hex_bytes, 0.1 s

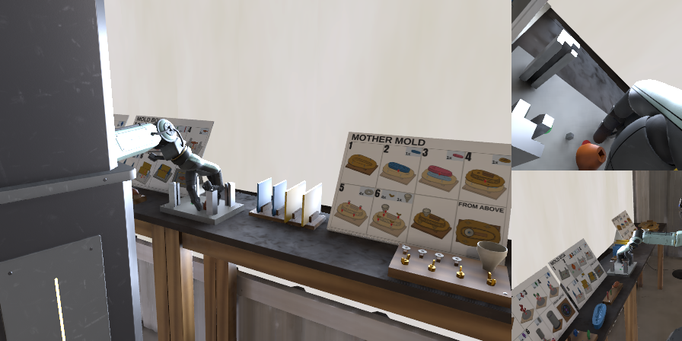R -147 363 1076, 20 97 -16, 72 -3 70, 28, tips 20 24 149, 20 89 150, 8 53 90, -13 48 80. Base. Camera 402, 0 23 97, 100 -1 0

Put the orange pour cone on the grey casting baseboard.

800800800800800800CAD7FF8307FB7FB7C7801800800800800800800800800800
